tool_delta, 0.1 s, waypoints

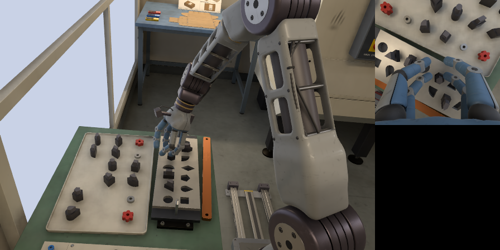R -14 612 760, -31 93 -19, -49 1 87, 24, tips 19 -20 146, 18 20 147, -18 20 147, -18 -19 147. Base. Camera 1518, 6 56 83, 100 -10 0

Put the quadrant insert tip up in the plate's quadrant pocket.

R563483518497501507502t500499500i500500500m500501500r500500500 B500500500
